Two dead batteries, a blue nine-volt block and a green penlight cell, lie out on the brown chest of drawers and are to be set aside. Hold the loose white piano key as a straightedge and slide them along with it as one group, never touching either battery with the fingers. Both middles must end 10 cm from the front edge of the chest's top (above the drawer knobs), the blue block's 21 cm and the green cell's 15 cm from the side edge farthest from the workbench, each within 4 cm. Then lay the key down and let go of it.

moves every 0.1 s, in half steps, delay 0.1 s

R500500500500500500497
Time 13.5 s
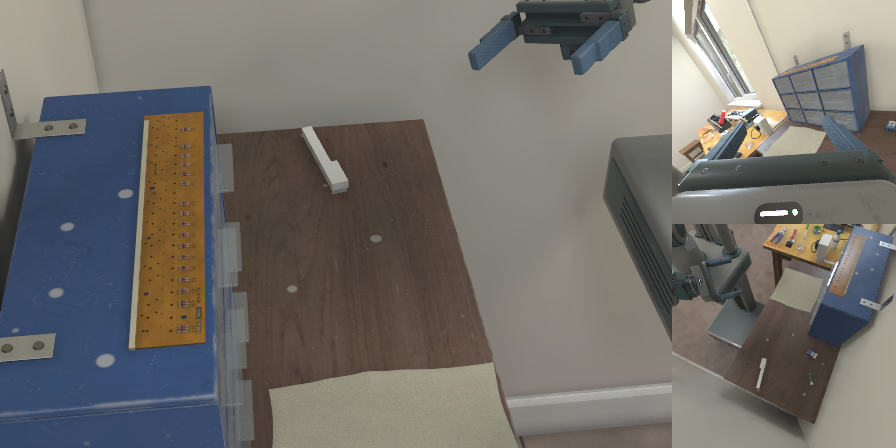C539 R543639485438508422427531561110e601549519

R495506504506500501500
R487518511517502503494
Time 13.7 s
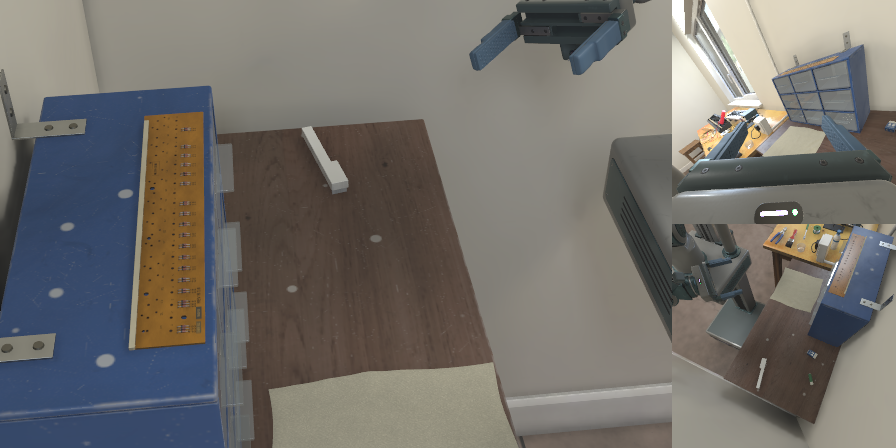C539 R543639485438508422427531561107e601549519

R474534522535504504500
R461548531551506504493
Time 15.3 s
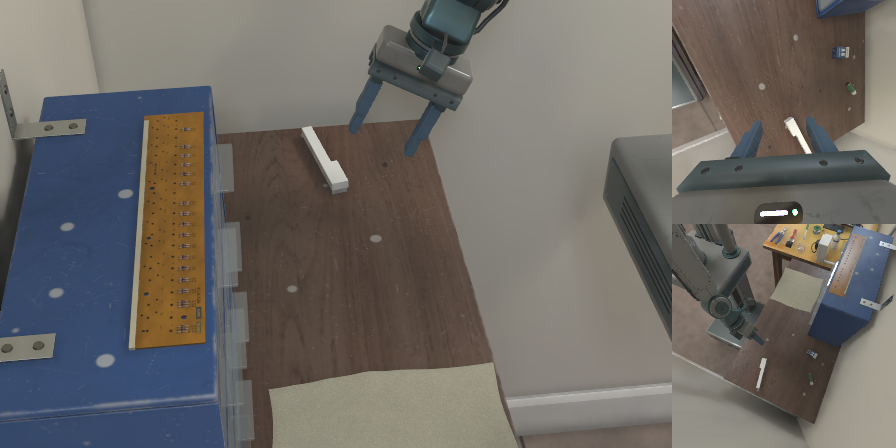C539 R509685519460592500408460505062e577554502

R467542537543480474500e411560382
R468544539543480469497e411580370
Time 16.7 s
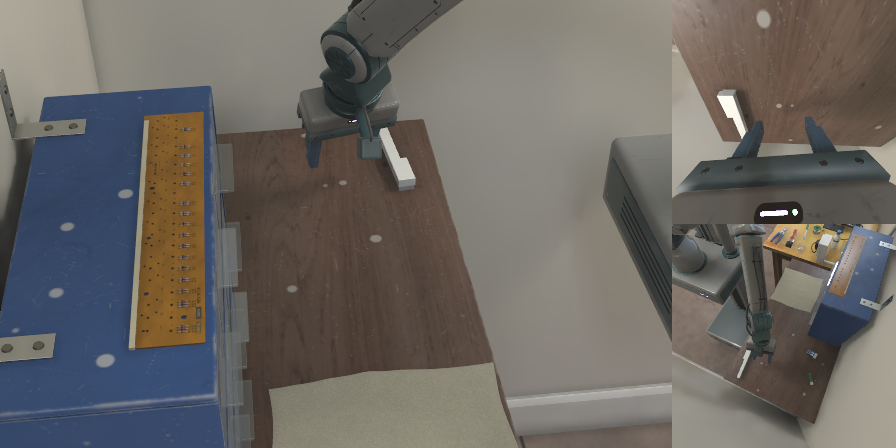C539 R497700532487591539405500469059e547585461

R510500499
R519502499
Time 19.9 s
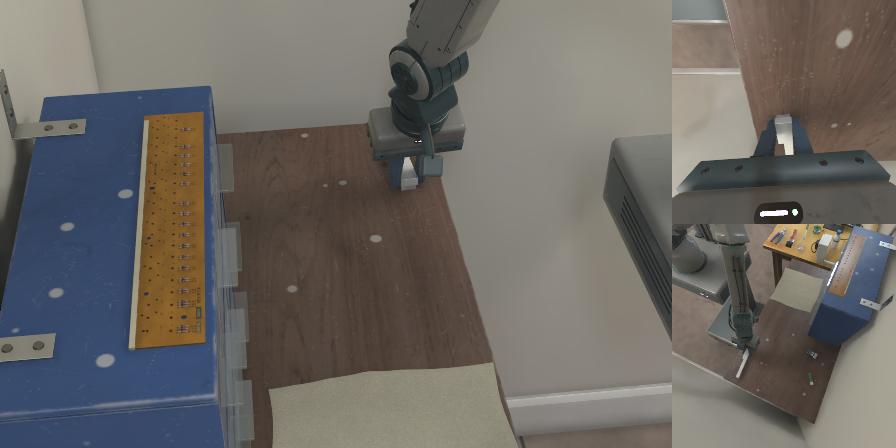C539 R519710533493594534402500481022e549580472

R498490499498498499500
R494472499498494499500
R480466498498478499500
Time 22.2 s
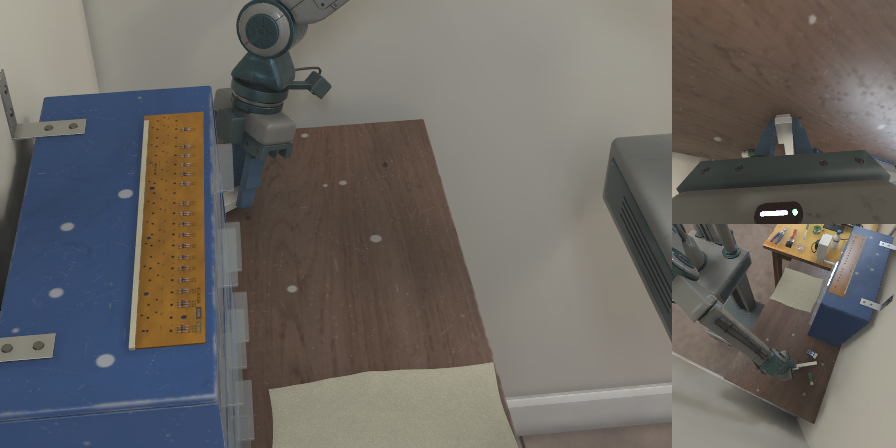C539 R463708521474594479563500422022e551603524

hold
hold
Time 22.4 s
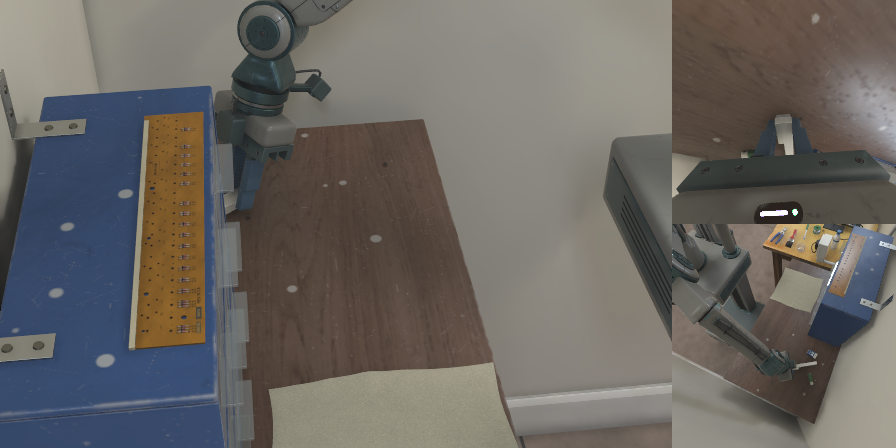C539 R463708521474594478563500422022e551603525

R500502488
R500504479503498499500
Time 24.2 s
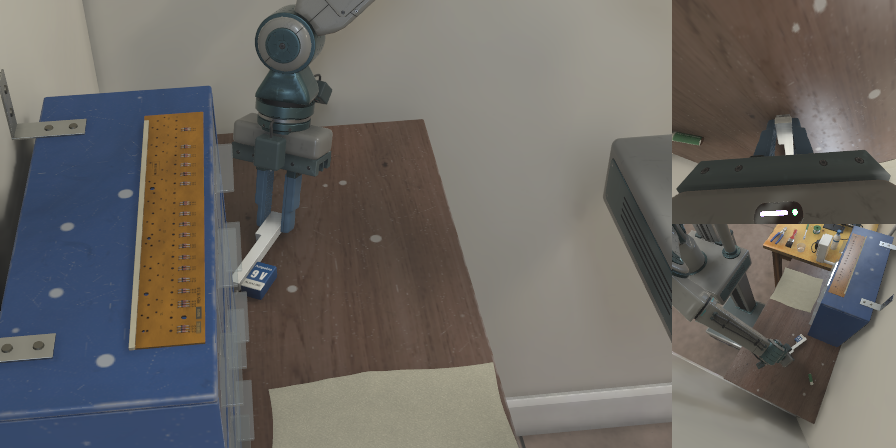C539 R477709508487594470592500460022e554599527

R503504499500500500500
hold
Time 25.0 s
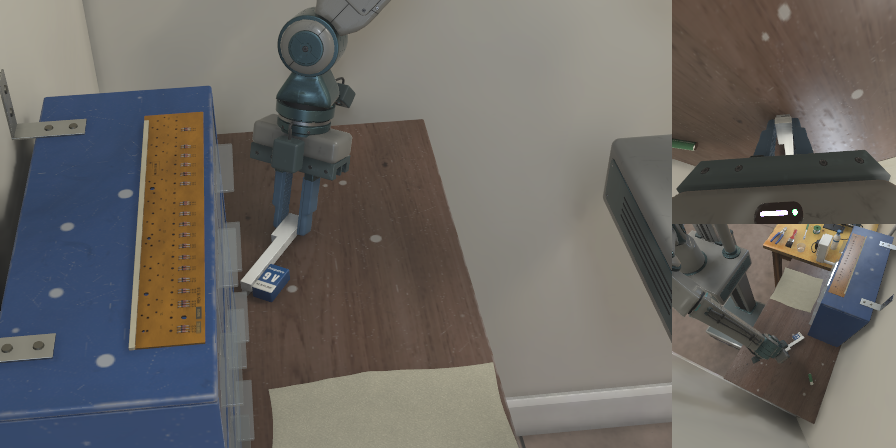C539 R482709507484594471589501454022e557595528

R525504493498504499500
hold
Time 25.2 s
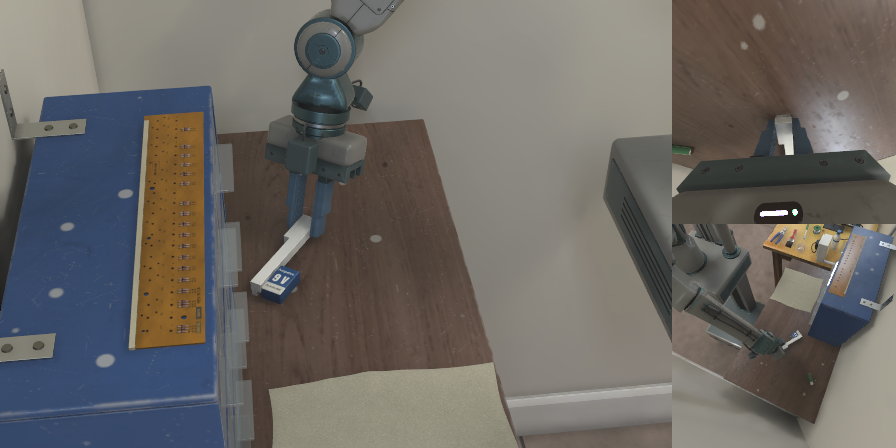C539 R486709506483594471587500451022e558591528

hold
R501504498
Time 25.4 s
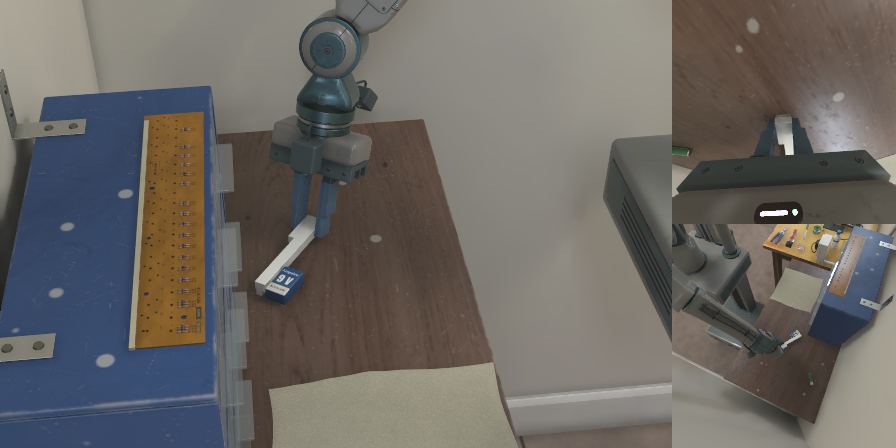C539 R487709506483594471587500451022e559591528

hold
R500502500
R494492503
R482478511500502500500
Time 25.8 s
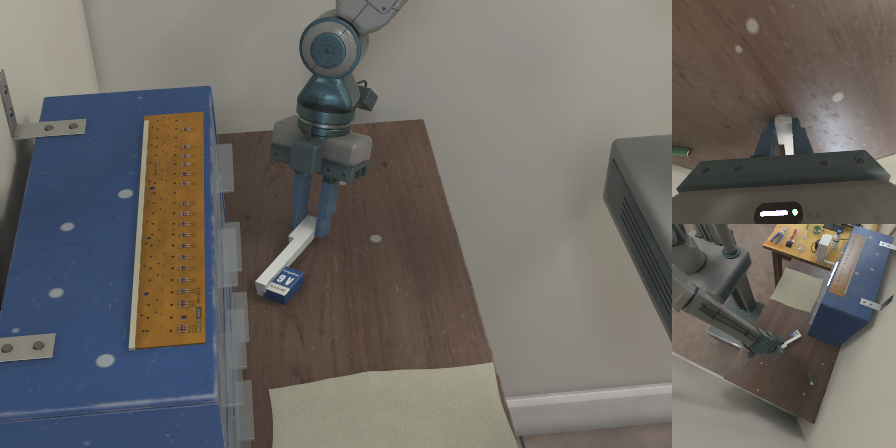C539 R487709506483594471587500451022e559591528

R467462525502506501500
R455456541502512504500
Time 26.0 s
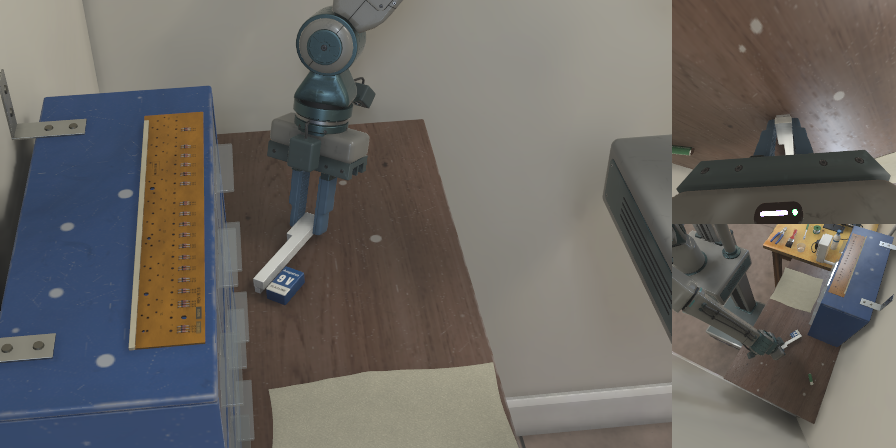C539 R486707507484594471587500450022e559590528

R441470563502520504500
R430488577502524504500
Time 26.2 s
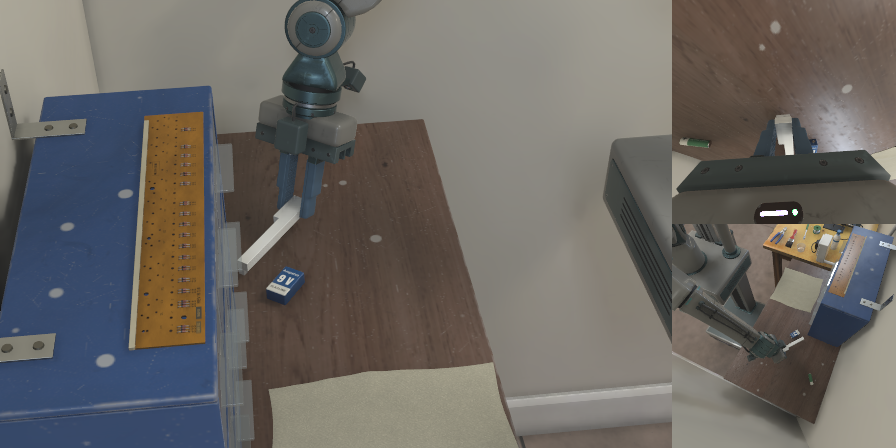C539 R481703511482594472585501447022e559590528

R423498581502526504500
R422498582504526505500
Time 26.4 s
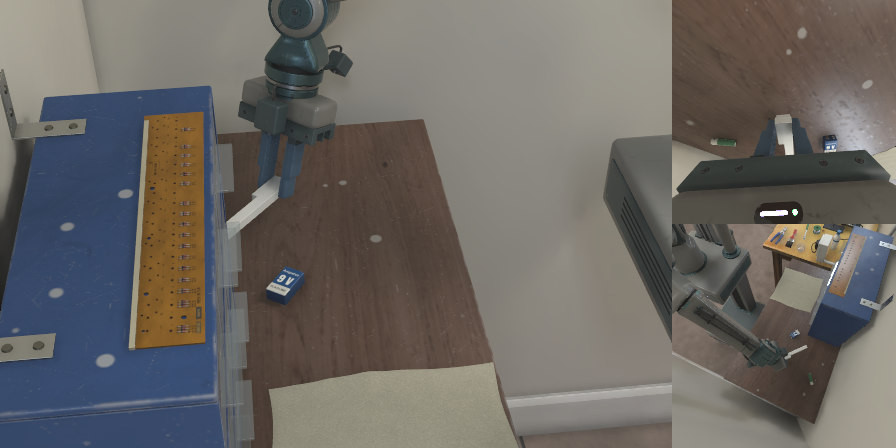C539 R474701519479594475580502440022e558593528

R422496582506526506500
R425500582506526506500
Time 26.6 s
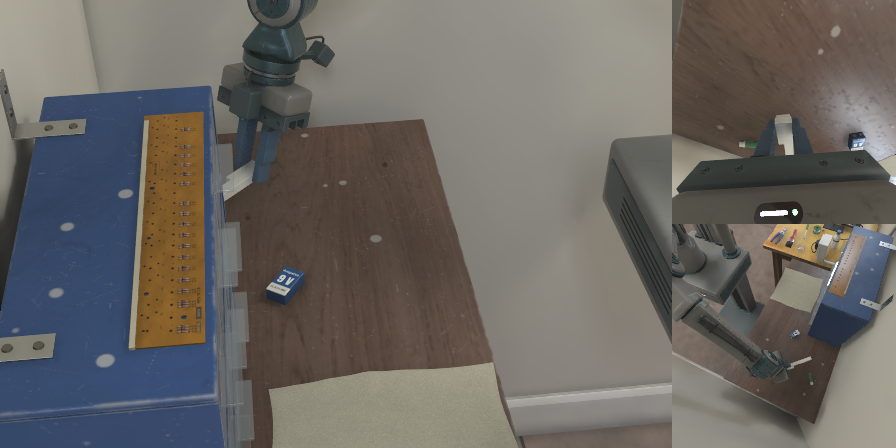C539 R466701527476594478574503433022e555599528

R429510575504524505500
R440520564502520504500
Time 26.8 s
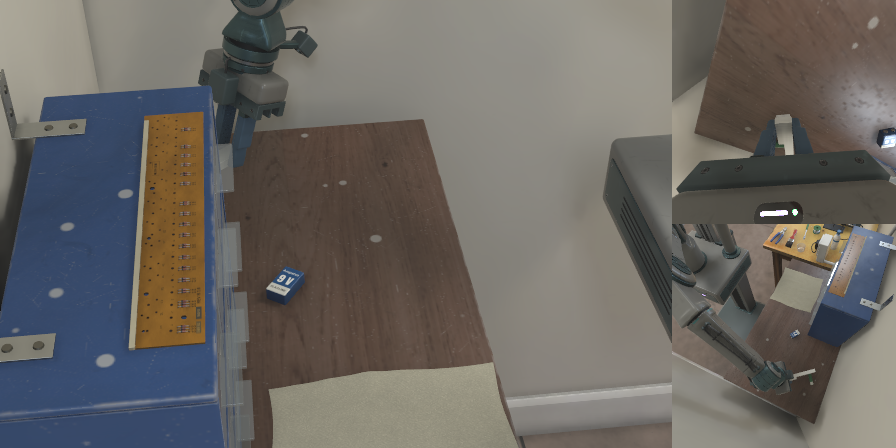C539 R460701534473594481569505428022e552606527

R462532538502512504500
R486536513
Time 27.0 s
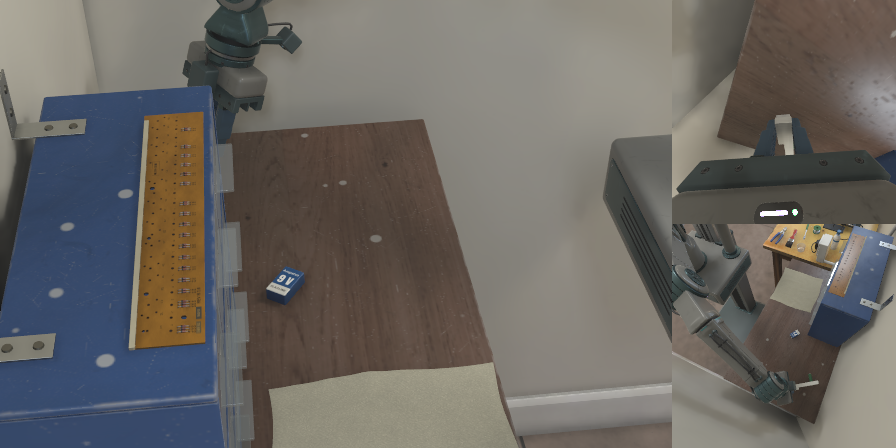C539 R452703543470594484562506422022e548617526

R499524502
R502510501
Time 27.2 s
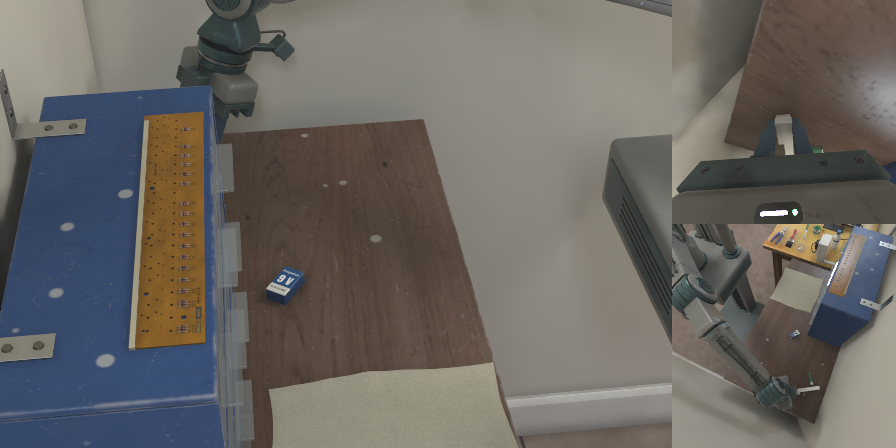C539 R450707544469594485560507420022e547623525

hold
hold
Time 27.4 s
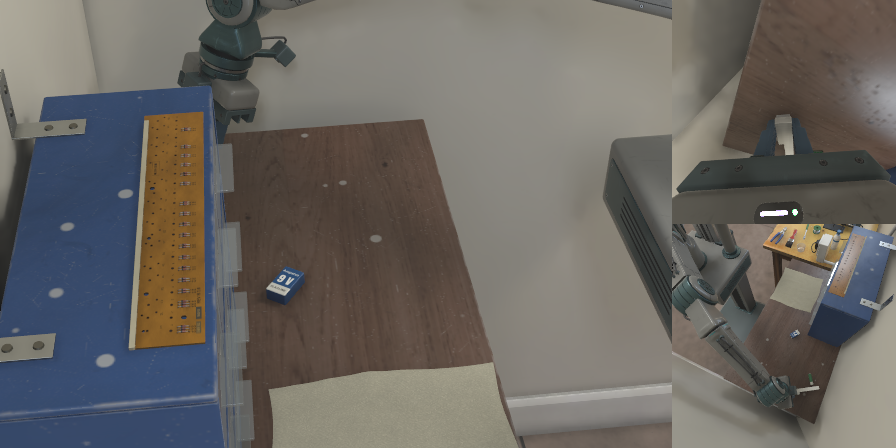C539 R450708545469594486560508420022e547624525

R506500494497502498500
R510502490493502496500
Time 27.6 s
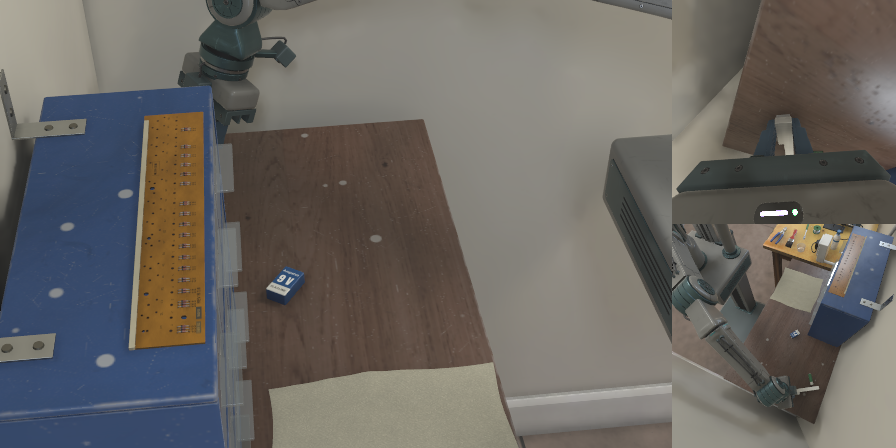C539 R450708545469594486560508420022e547624525

R512502486494500494500
R513502485494500494500
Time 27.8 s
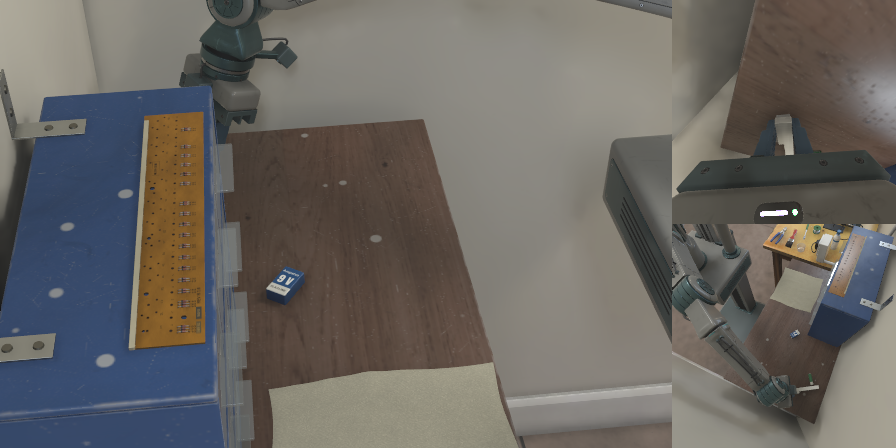C539 R451708544470594484559505420022e547623525

R516500479495500497500
R520500477495502497500
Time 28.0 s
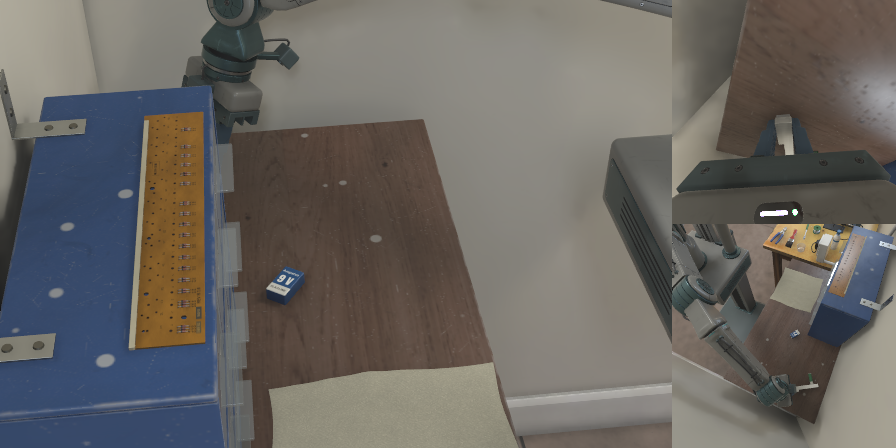C539 R452709542472594482560503420022e547623525

R526500471
R530500464498504499500
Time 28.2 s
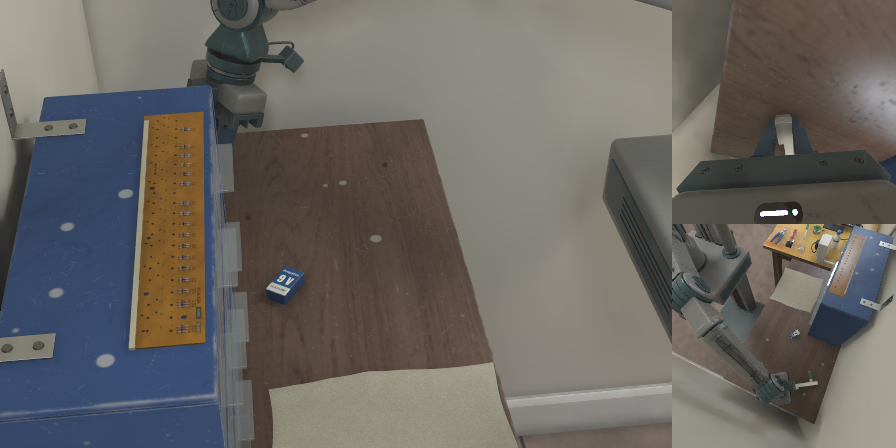C539 R454709540472594481560501420022e548619526

R532500461500504500500
R534500462500506500500
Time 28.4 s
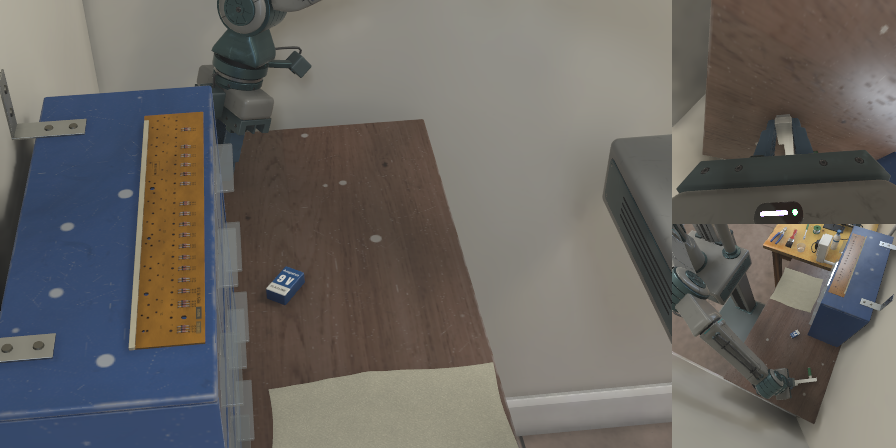C539 R457709536473594480558500419022e550614527

R534500462500506500500
R534500462
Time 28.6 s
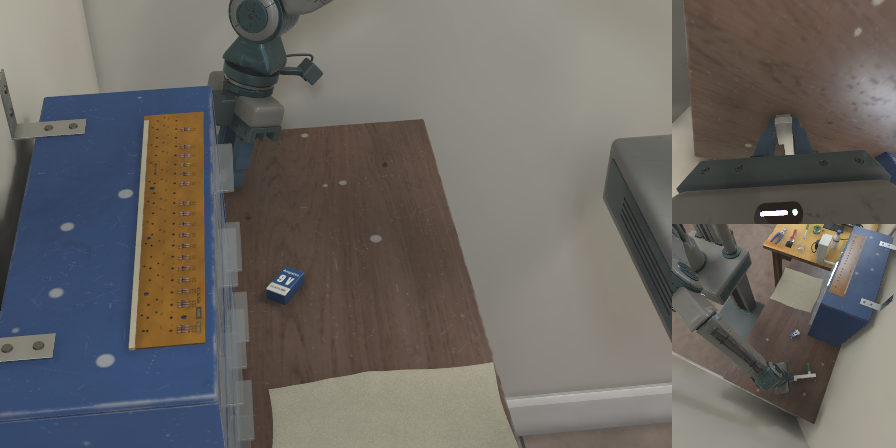C539 R460709532472594481557500418022e551608527

R528500463501502498500
R521500468
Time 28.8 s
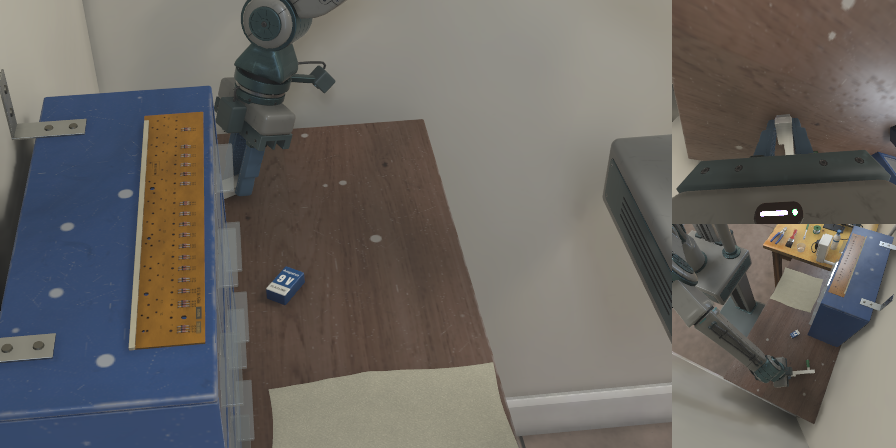C539 R464709528472594482555500417022e552603526

R516500477
R512500486498500499500
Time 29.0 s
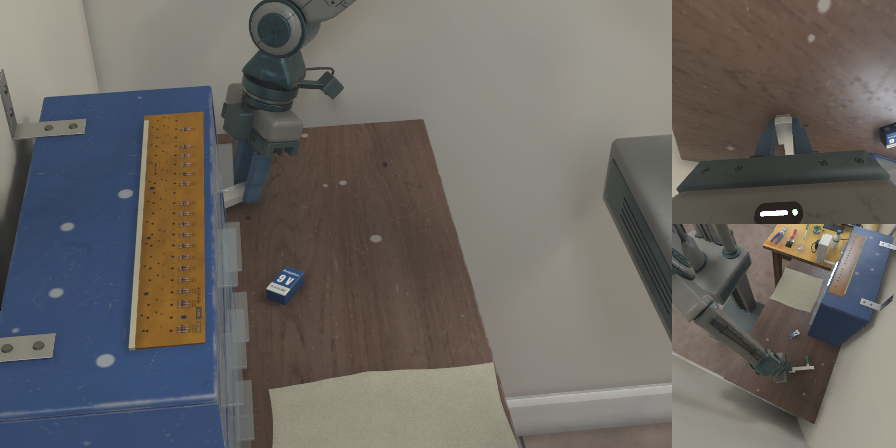C539 R466709524472594482555500416022e553600525

R507500492
hold
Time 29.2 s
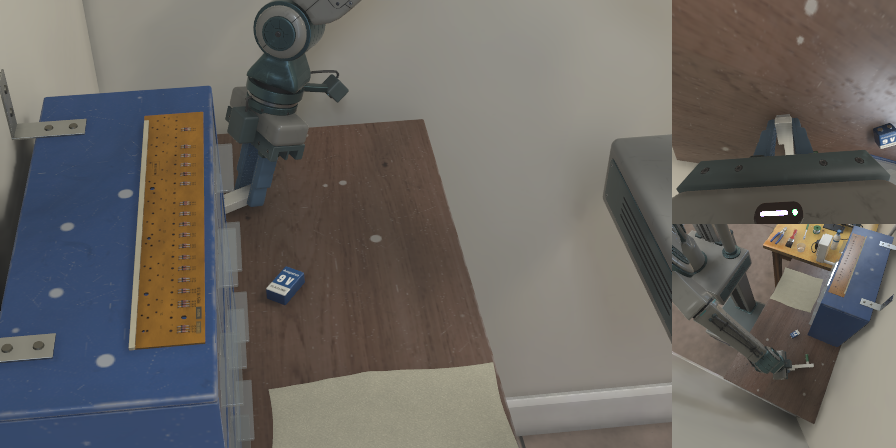C539 R467709523472594482555500416022e553599525

hold
hold
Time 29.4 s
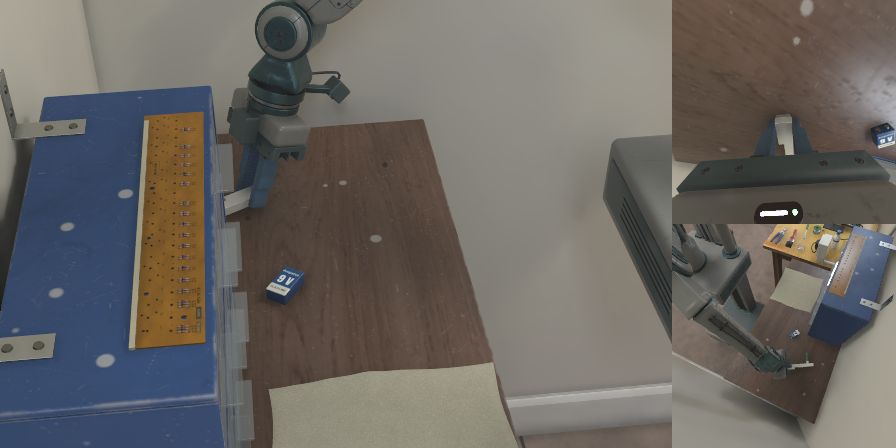C539 R468709522472594481555500416022e553598525

R496492507
R489482512502498501500
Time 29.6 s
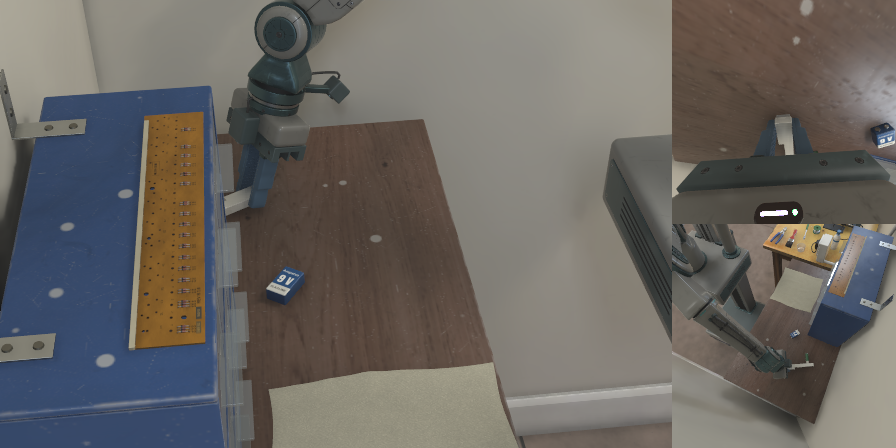C539 R468709522472594481555499416022e553598525

R468476507500488500500
R449478496500474500500
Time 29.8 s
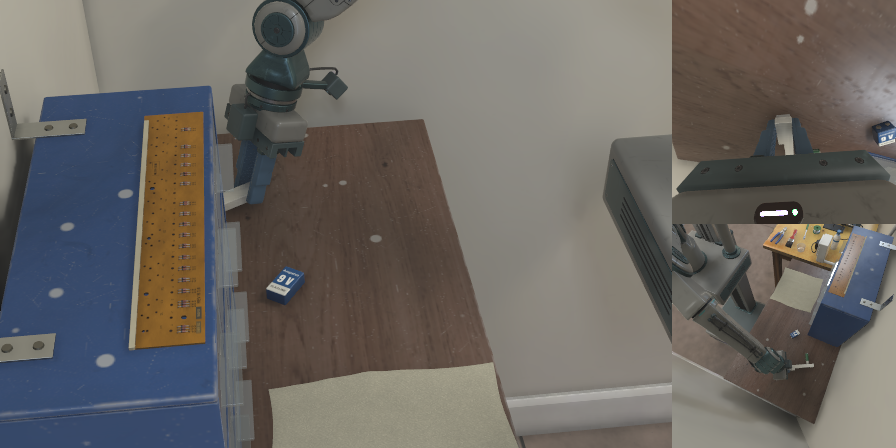C539 R467707524472594481555500417022e553598525

R436488491500458500500
R434494487501448503500
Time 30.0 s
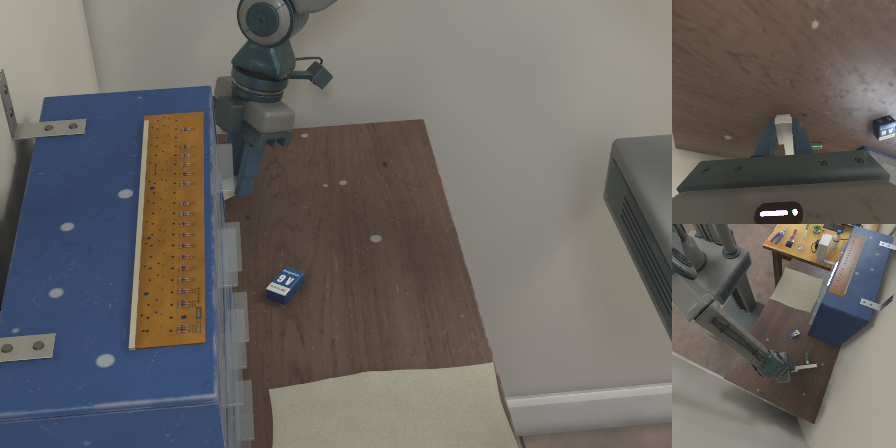C539 R462705524474594479562500422022e551603524

R446502490504450505500
R461510491507458508500
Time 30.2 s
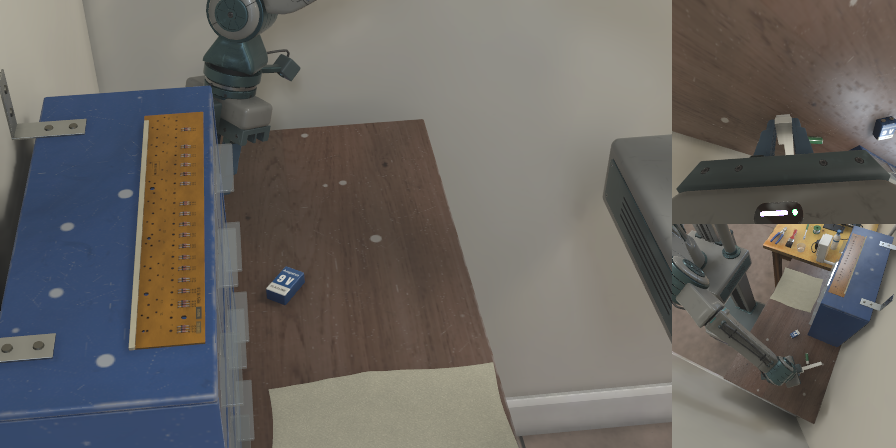C539 R455704522478594475575500434022e547613522

R477520496505474507500
R489524498501490505500
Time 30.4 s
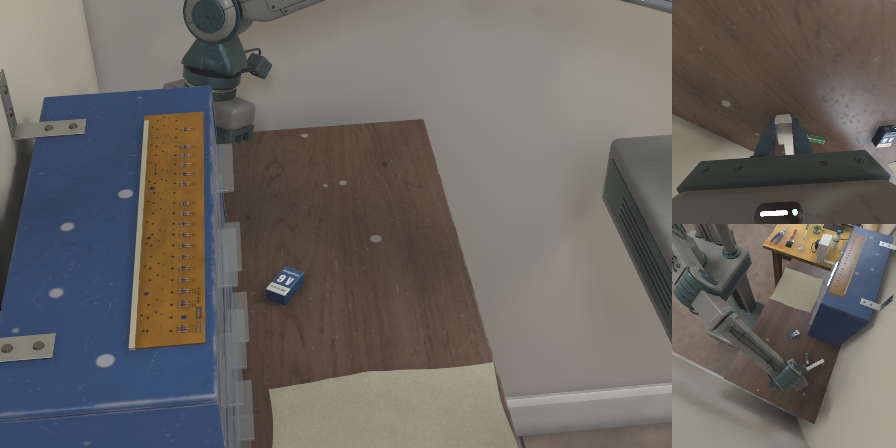C539 R451705522480594474585504447022e544621519

R497518501
hold
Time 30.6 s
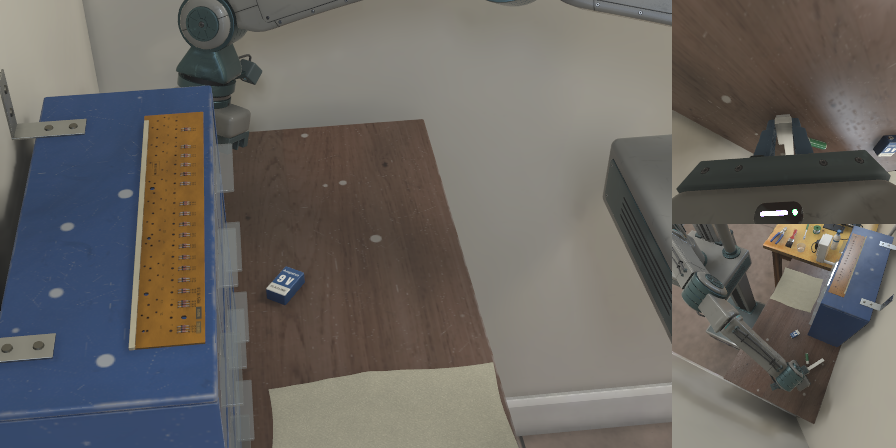C539 R450708521479594474587505451022e544625518

hold
R502500501
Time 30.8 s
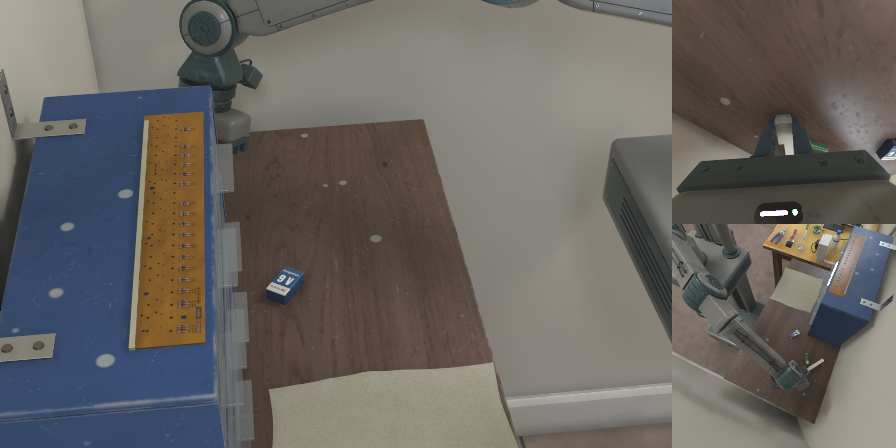C539 R450709521478594474587506451022e544625518

hold
hold
R505500496499500497500
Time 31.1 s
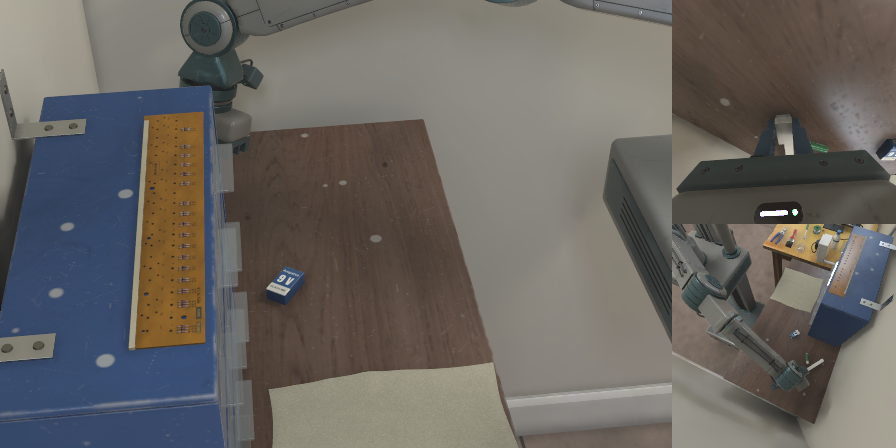C539 R450709522478594474587506451022e544625518

R510502494498500496500
R513502494496500495500
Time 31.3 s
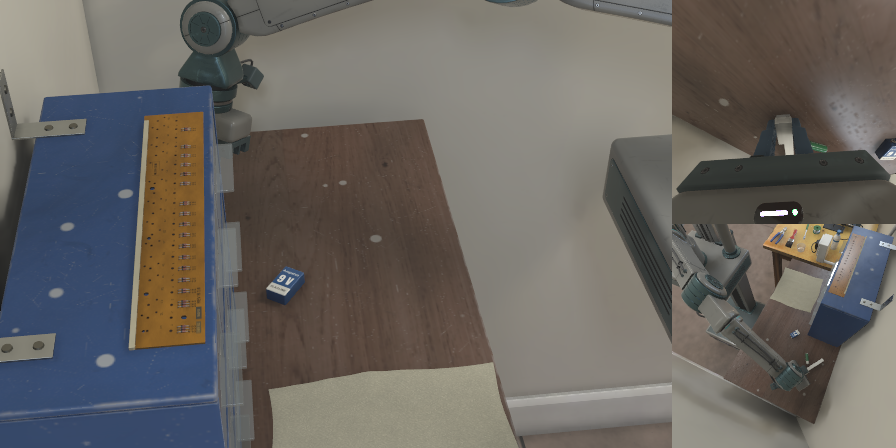C539 R450709521479594473587505451022e544625518

R514502496498502496500
R512502495498502496500
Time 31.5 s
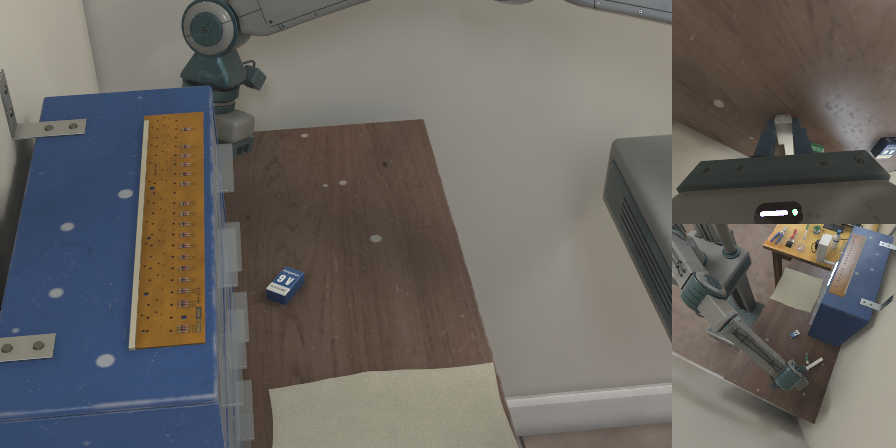C539 R451709521481594472587503450022e544624519

R513502494498500496500
R511502493
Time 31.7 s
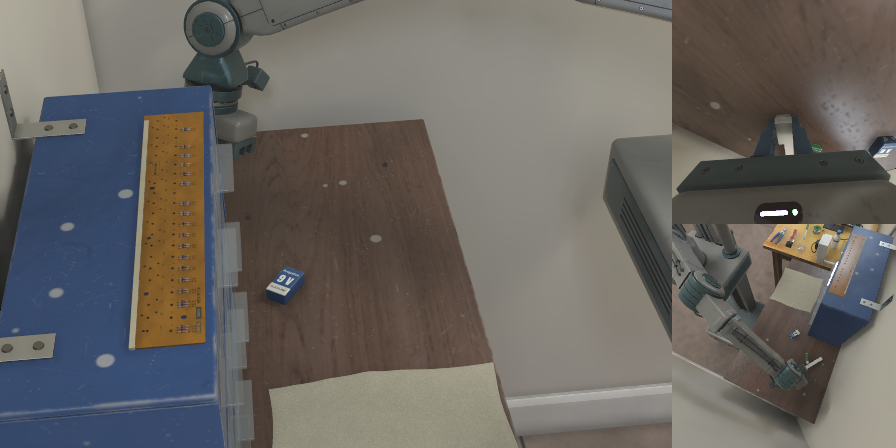C539 R453709520482594472586502450022e544623519

R511502493499500497500
R514502492
